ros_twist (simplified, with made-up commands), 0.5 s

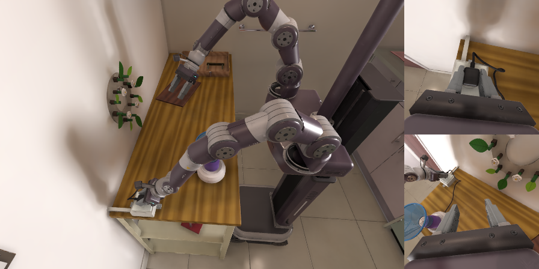R 550 -135 338, 50 50 -71, 71 -70 1, 60. L 666 266 80, 70 1 -72, 1 -100 0, 35. Base. Camera 368 608 897, 6 -66 -75, -100 -7 -1

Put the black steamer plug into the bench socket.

right_twist: {linear: {x: -0.002, y: -0.001, z: 0.001}, angular: {x: 0.00, y: 0.00, z: 0.00}}
right_gripper: {position: 0.060}
left_twist: {linear: {x: -0.006, y: 0.000, z: -0.027}, angular: {x: 0.00, y: 0.03, z: -0.01}}
left_gripper: {position: 0.025}
cmd_vel: {linear: {x: 0.000, y: 0.000}, angular: {z: 0.000}}
